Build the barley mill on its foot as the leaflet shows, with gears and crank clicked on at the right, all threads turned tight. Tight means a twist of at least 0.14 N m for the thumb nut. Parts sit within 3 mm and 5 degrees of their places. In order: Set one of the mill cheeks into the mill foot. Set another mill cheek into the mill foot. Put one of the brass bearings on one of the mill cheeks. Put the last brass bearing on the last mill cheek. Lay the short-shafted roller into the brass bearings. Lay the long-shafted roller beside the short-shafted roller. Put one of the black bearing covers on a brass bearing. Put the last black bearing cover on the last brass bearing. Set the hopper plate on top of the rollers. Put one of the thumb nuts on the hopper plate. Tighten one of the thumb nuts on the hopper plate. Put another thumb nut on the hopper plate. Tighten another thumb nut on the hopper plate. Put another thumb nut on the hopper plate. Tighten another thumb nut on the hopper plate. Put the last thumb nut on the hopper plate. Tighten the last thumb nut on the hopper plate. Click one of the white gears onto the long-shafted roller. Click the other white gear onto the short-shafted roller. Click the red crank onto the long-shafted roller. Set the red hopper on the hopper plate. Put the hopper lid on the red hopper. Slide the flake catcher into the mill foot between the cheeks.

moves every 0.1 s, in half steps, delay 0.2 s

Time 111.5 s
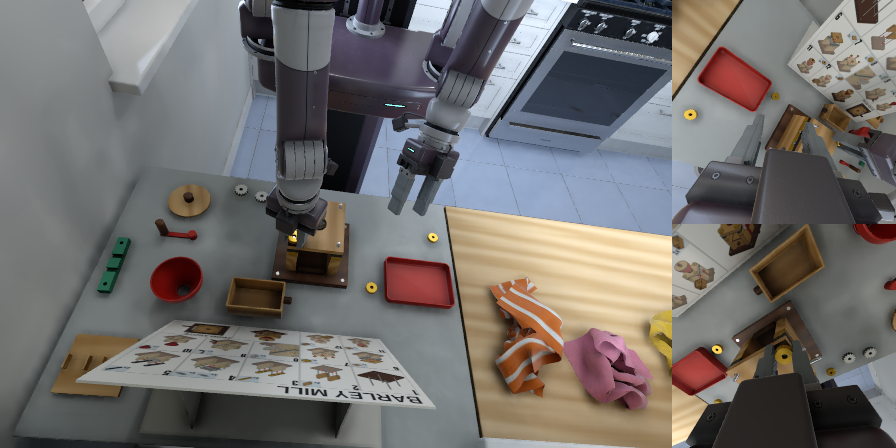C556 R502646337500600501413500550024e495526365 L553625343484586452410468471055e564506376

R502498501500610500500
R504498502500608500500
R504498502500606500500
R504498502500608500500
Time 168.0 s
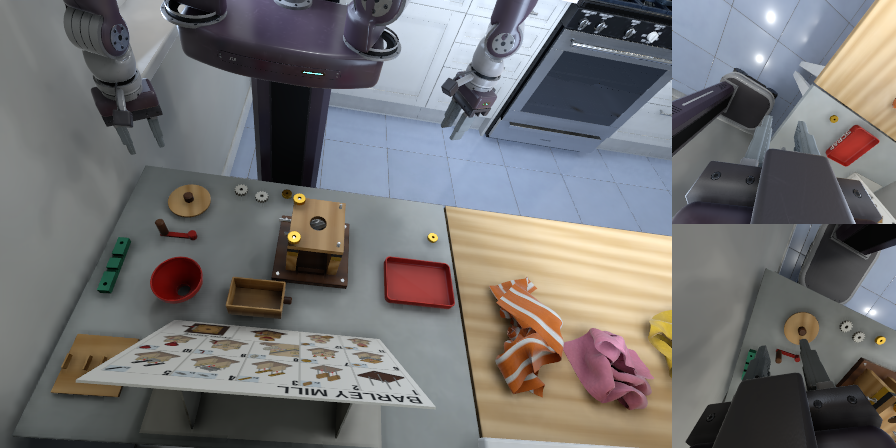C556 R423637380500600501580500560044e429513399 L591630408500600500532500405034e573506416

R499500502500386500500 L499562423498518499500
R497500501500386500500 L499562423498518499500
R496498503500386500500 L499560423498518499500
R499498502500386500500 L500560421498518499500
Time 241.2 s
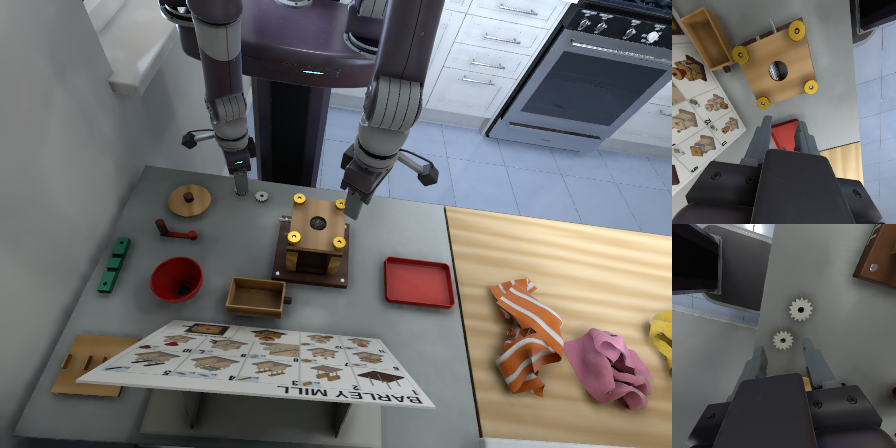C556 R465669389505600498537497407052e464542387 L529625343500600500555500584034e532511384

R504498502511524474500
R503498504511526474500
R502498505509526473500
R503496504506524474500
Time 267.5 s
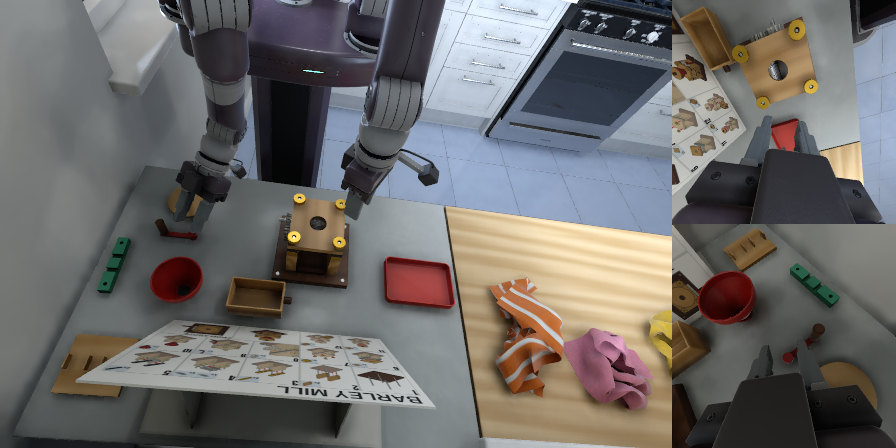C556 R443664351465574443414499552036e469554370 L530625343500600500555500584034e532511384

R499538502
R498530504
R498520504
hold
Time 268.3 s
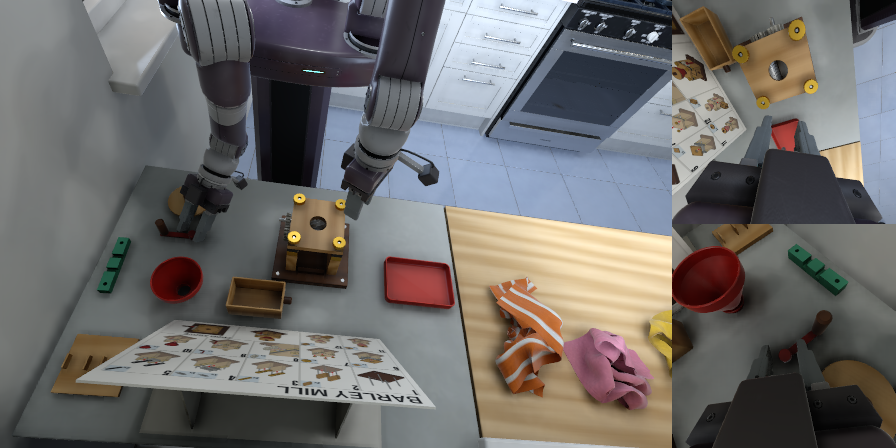C556 R443674351465574443414499552036e469564370 L530625343500600500555500584034e532511384

hold
hold
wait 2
R501482503499498497500
R502464501496498491500
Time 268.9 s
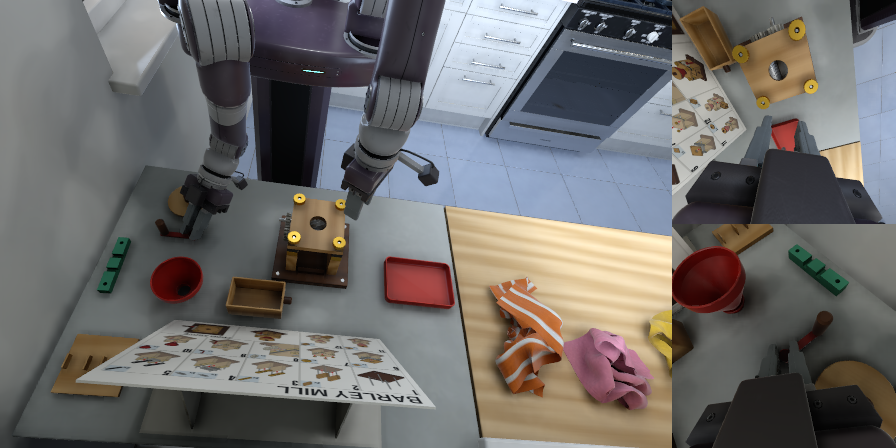C556 R443674351465574443414499552016e469564370 L530625343500600500555500584034e532511384

R504460500490498484500
R510466498484498474500
R516470499482498469500
R523472498483498467500
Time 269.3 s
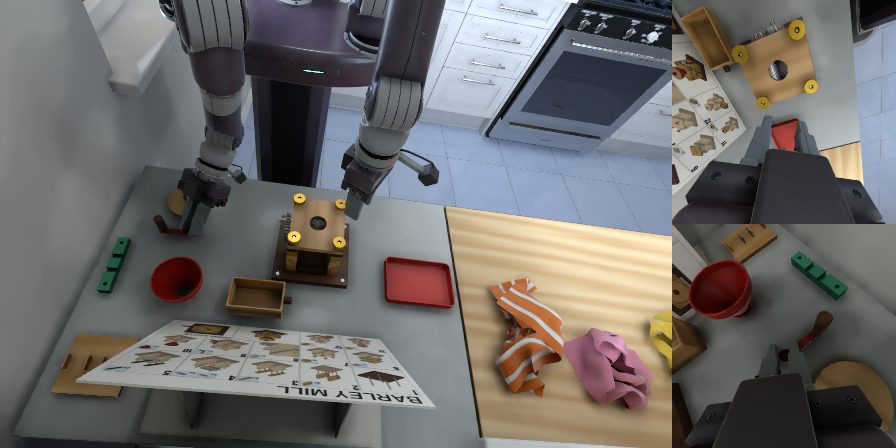C556 R444669351470575440414506551016e467559370 L530625343500600500555500584034e532511384

R529474501486498466500
R531478500487498464500
R533482501489498465500
R536484500489498463500
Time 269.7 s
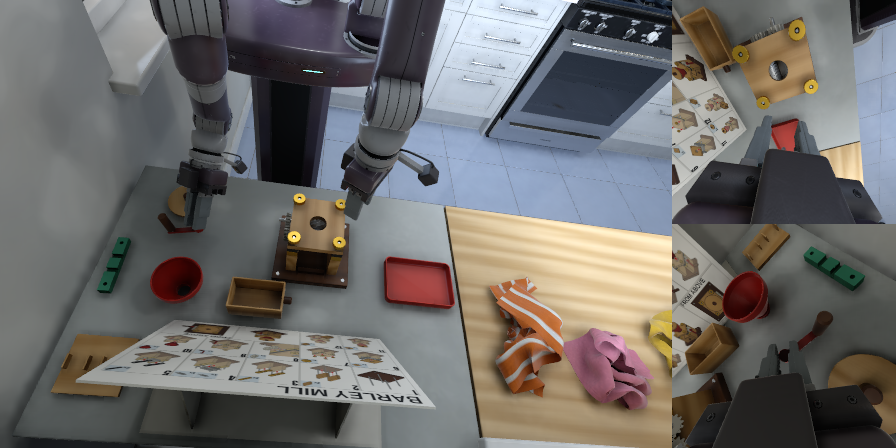C556 R449663350488572432418532548016e461556370 L530625343500600500555500584034e532511384

R538488501491498464500
R536490500493496465500
R537490503494496463500
R537490503497496462500
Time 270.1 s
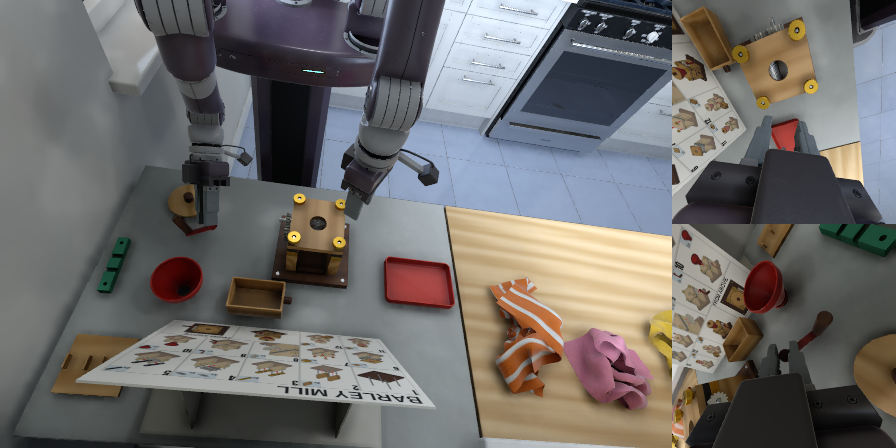C556 R456660350507568427429555544016e457556369 L530625343500600500555500584034e532511384

R537492503498496463500e475518487 Le499500502
R537494503498496463500
R537494503500494464500
R538492504501494462500
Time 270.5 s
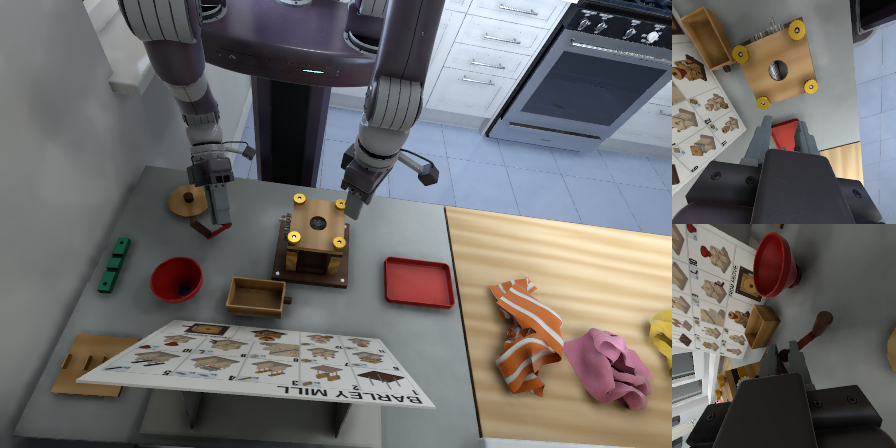C556 R464658351526562426445573542016e452559368 L530625343500600500555500584034e532511384

R538492504503494463500
R538492504505494464500
R536492505505494464500
R534492504507492463500
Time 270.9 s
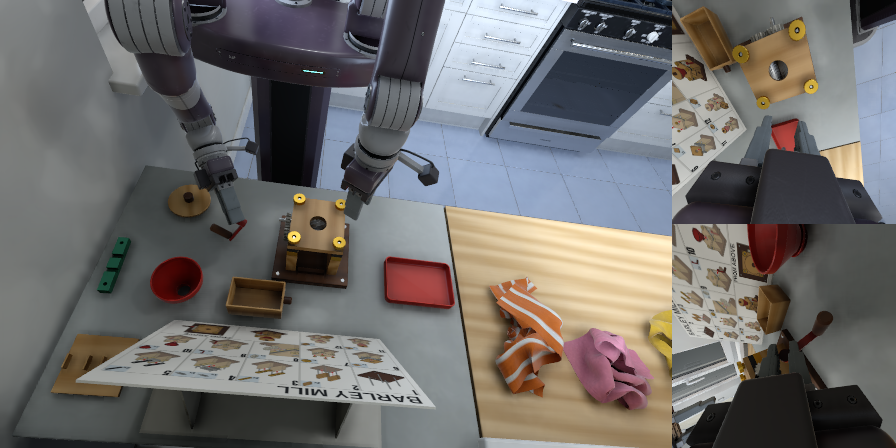C556 R472657351544554428465584541016e449563367 L530625343500600500555500584034e532511384

R537494503509492464500
R535494502508492466500
R531494505509492469500
R528494503508492475500
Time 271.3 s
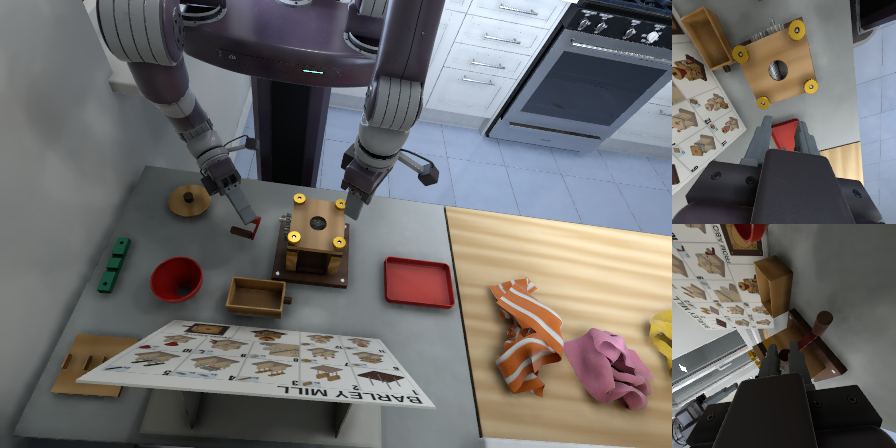C556 R480656351560544433486588546016e446566366 L530625343500600500555500584034e532511384

R523496503505494482500
R519498503503496490500
R510498503
R504498502501500498500
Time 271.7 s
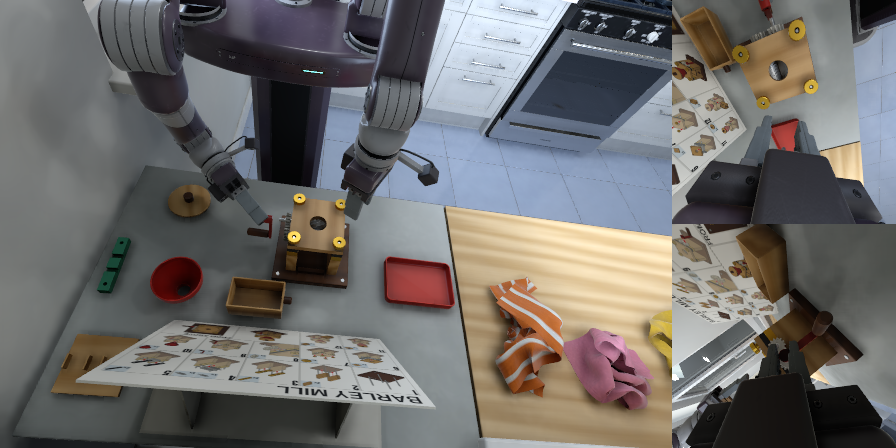C556 R486655352571535439500586550016e445569366 L530625343500600500555500584034e532511384

hold
hold
hold
hold
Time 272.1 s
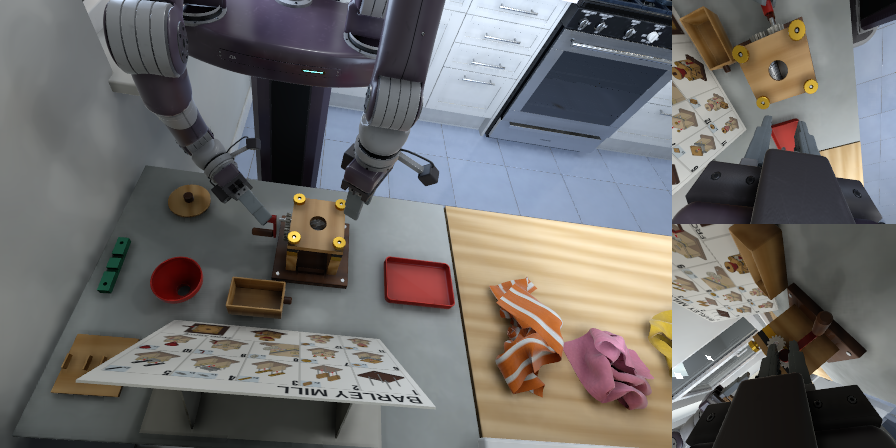C556 R487655352572535439502586551016e446570366 L530625343500600500555500584034e532511384

hold
R508498502
R518498500
R525498499498500499500
R527498500
R525500499
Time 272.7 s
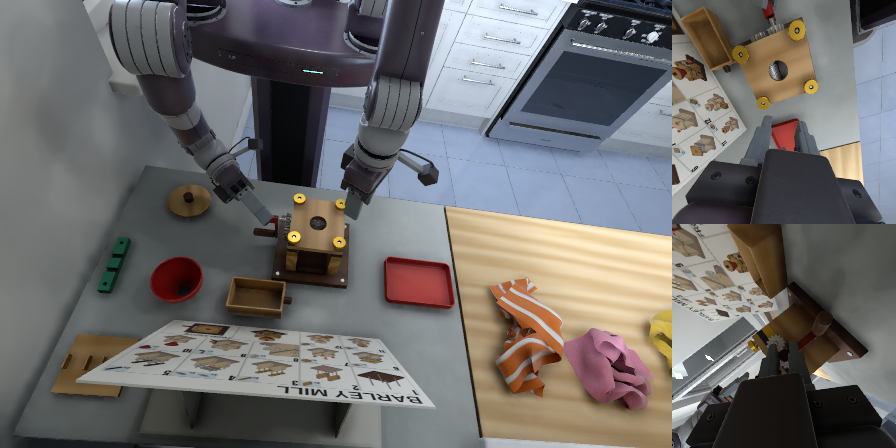C556 R489655352572535439502586551016e449570366 L529625343500600500555500584034e532511384

R521500497
R521502495
R526502493
hold
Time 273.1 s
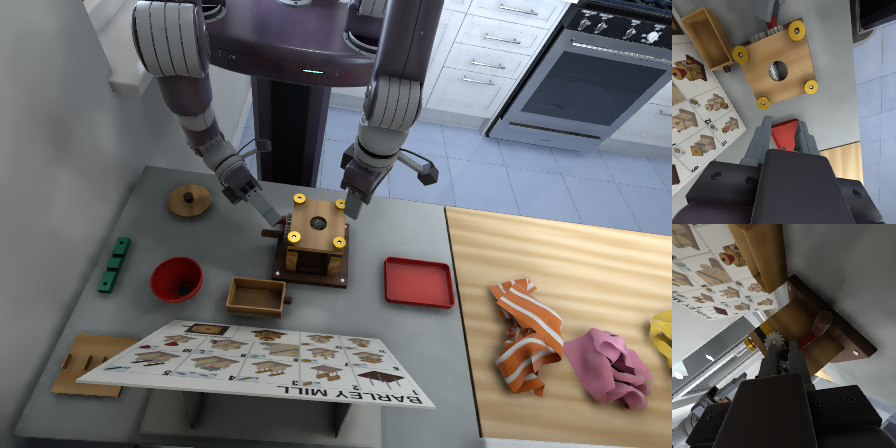C556 R493655352571534439502586551016e455570367 L529625343500600500555500584034e532511384

hold
hold
R521502495
R519502494
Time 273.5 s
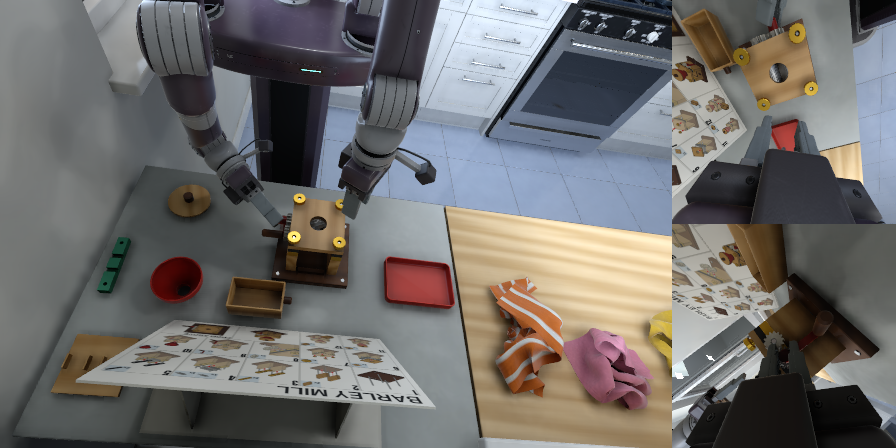C556 R493655351571534438503586550017e456570367 L529625343500600500555500584034e532511384

R512500499
R504498502
R496498504
R489498504
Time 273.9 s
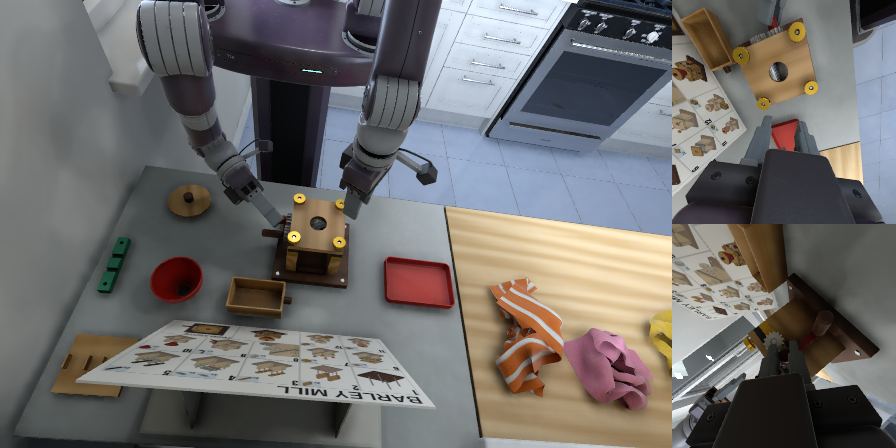C556 R493655351571534439502586551016e456570367 L529625343500600500555500584034e532511384

hold
hold
hold
hold
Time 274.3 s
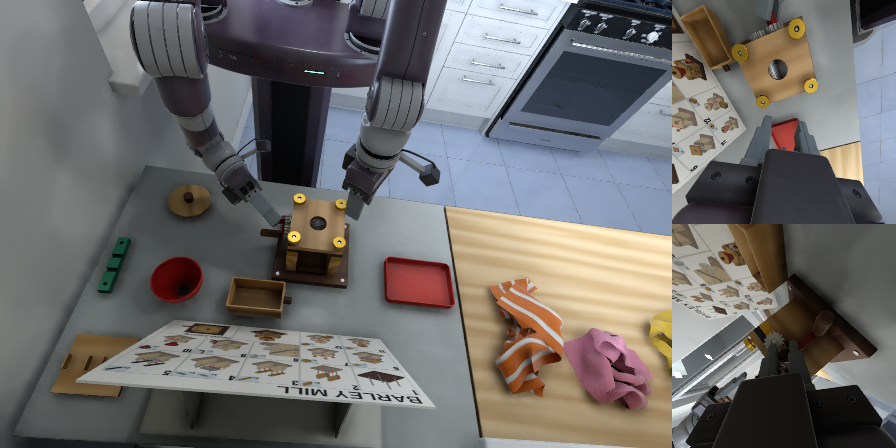C556 R493655351572534439502586551016e454570367 L530625343500600500555500584034e532511384

R501498503
R505498503
hold
R504498502500498500512
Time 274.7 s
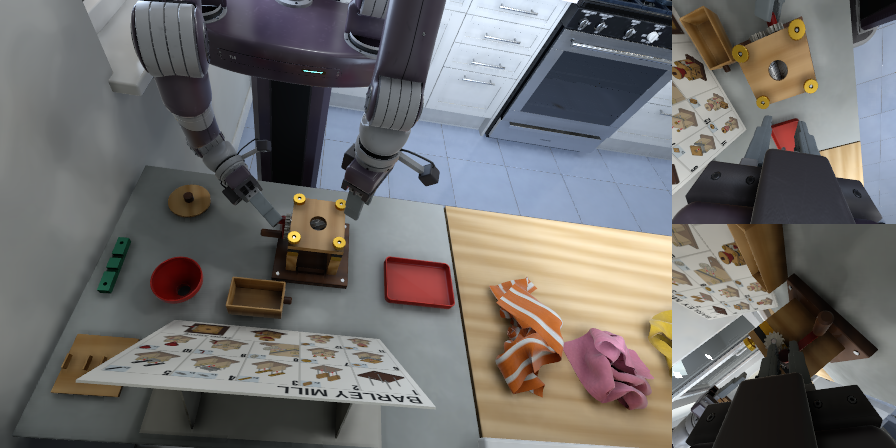C556 R493655352572534439502586551016e454570367 L530625343500600500555500584034e532511384

R501498503
hold
hold
hold
hold
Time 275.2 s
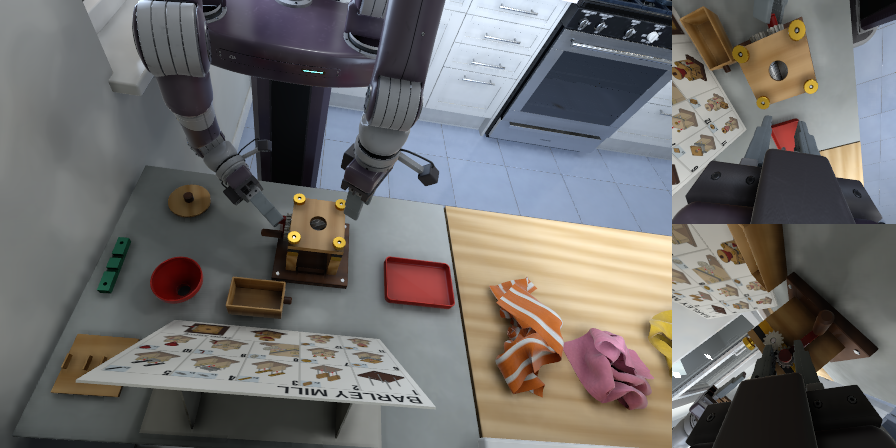C556 R493655352572534440502586551028e454570367 L530625343500600500555500584034e532511384

R481500502501500503500 L499498502500454500500
R462500505501500507500 L499498502500408500500
R452504507503500517500 L499498502500388500500
R453506510503498529500 L499498502500388500500
R456508516505496534500 L501498503500386500500
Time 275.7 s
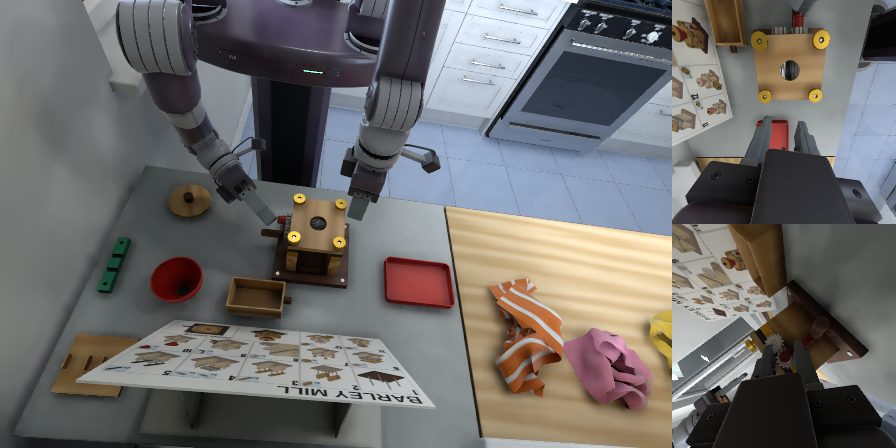C556 R488655352571537440498586551028e450569366 L530625343500600500515500599034e532511384

R457508519506496537516 L501498503500386500500
R456510520508494538500 L499498502500386500500
R456510520509494536500 L495500502500392500500
R455510522509492536500 L477506497500424500500
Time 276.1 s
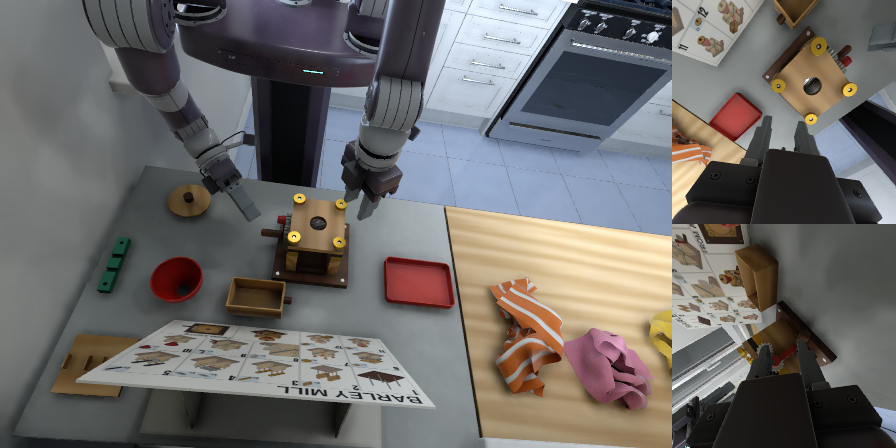C556 R479657355561556443476581554044e444561366 L530625343500600500438500578034e532511384

R455508522509492536500 L455512491500458500500
R455508522510492534500 L430518483500472500500
R456508520510492534500 L415522477500470500490
R455508522511490535500 L405524474499468502500
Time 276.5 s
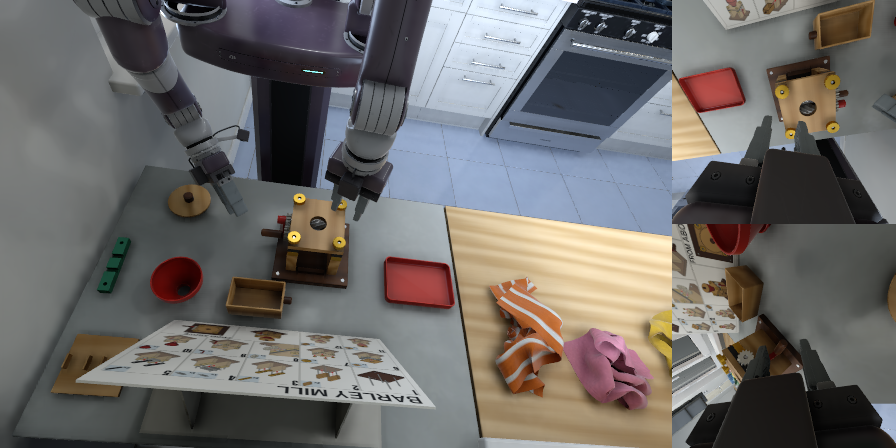C556 R469659360548573450454569556044e441553367 L523627341500600500408500540034e529513383

R455508522511490535500 L401526474499466502500
R456508520511490535500 L400528476499466502500
R455508522511490535500 L399528474499466502500
R457506523512488533500 L401526474499466502500
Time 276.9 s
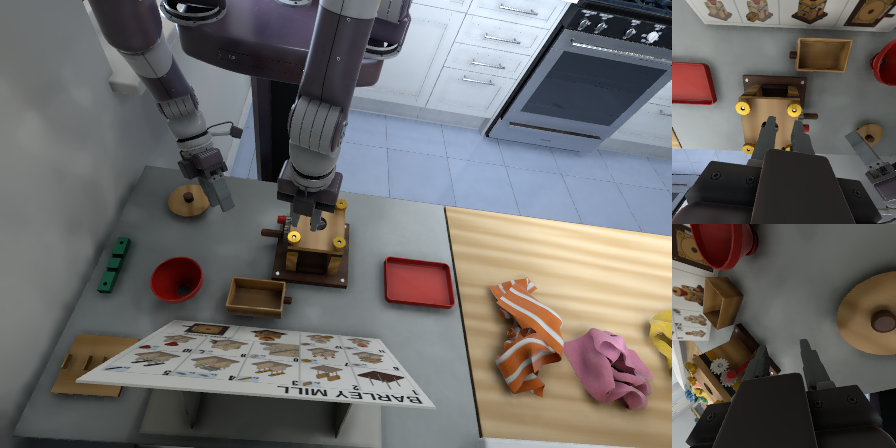C556 R460661364532586459435551557044e441546369 L503632335501600500401501517024e518520378

R455506522514488534500 L401526474499466502500
R455506522515488532500 L401526474497466501500
R457504523519490530500 L401528474497466501500
R456504525524492523500 L403532475499466502500
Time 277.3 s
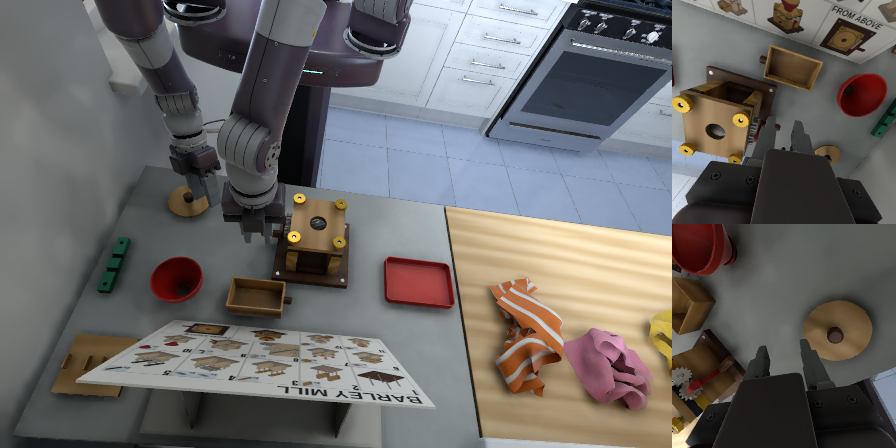C556 R450663368513594470421528554044e442541370 L482638329501600500400501491024e506530374

R460504527528496516500 L409538476499466502500
R467504521527500509500 L425546480498470504500
R475502519523502503500 L445552485498474504500
R478502516520502501500 L471546492499480502500
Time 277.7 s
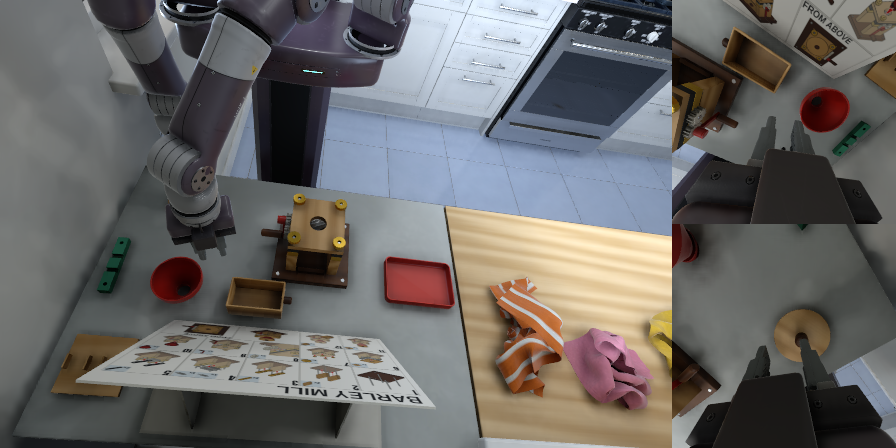C556 R441664374501599487415508553044e441539370 L463646324501600500406501467024e494545371

R482500513517502502500 L487534498497488501500
R491500509 L497516501497494501500
hold
L504498500499500502500
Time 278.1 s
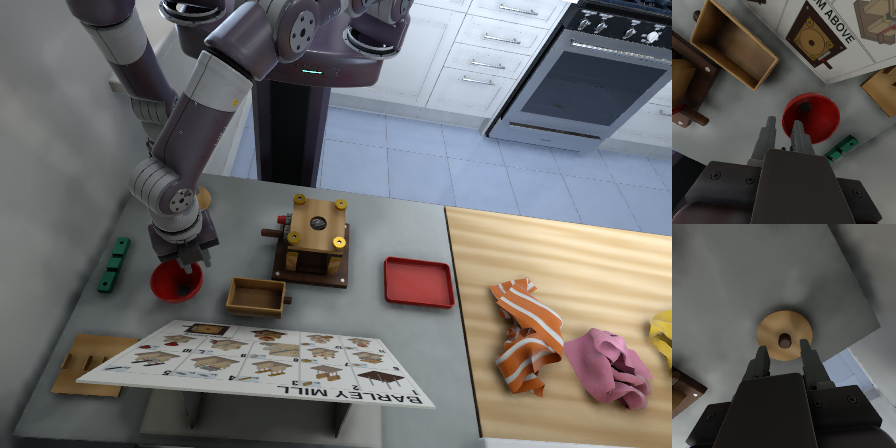C556 R437665376500600500416500554044e436538370 L456654322501600500411501455024e490558370

hold
L502498501
hold
hold
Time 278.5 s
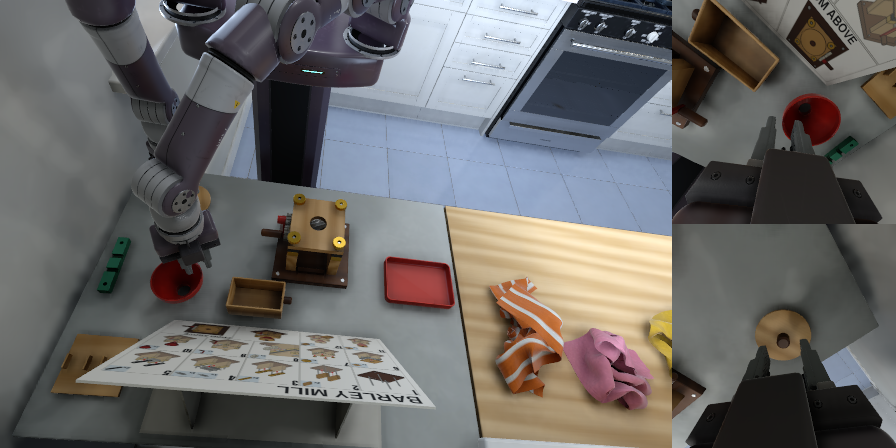C556 R437665376500600500416499554044e436538370 L457655322500600500411500455024e490559370

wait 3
R504498502 L504498502
R504496500
hold
R502498501
hold
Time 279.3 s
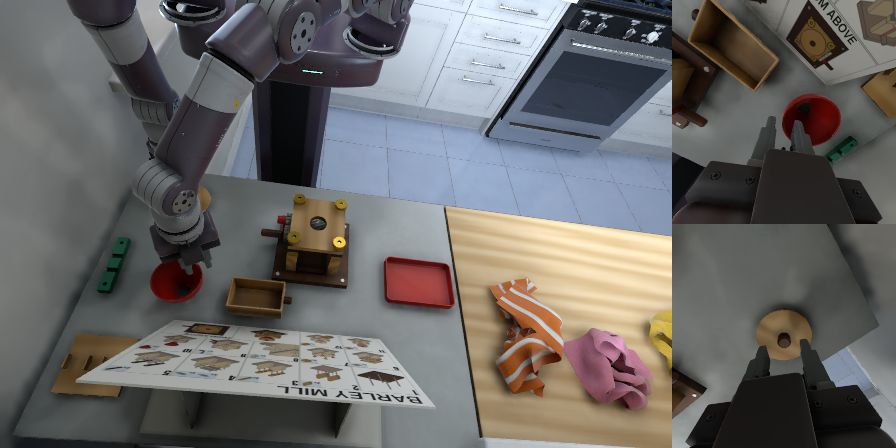C556 R437665376500600500416499554044e436538370 L457655322500600500411500455024e490559370

L501502503
L501516503
L501532503
L501538503
L501532503
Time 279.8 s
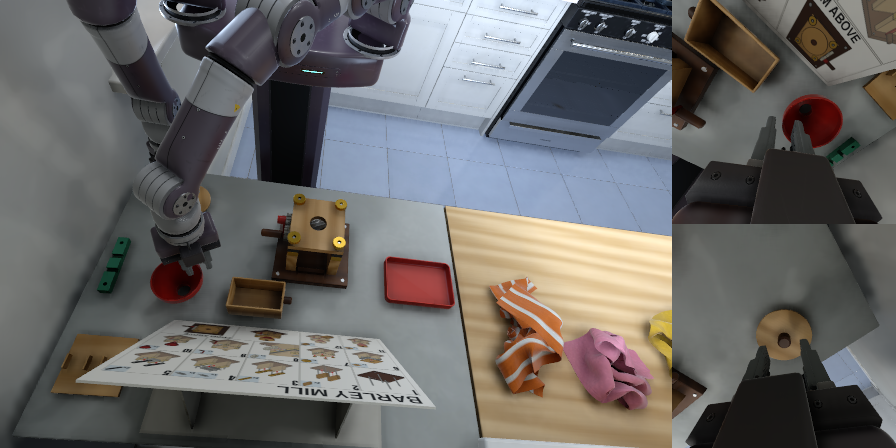C556 R437665376500600500416499554044e436538370 L457657322500600500411500455024e490560370

L501518503500500500500
hold
hold
L502496501500500500476
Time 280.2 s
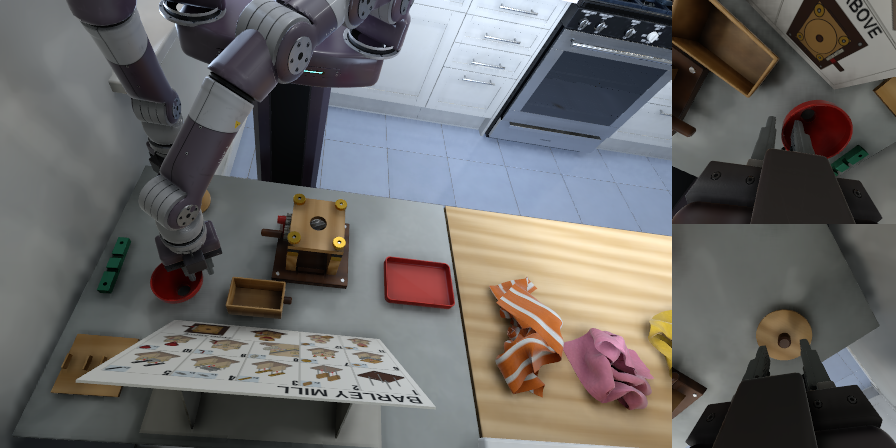C556 R437665376500600500416499554044e436538370 L457663323500600500411500455024e489566369

hold
hold
hold
hold
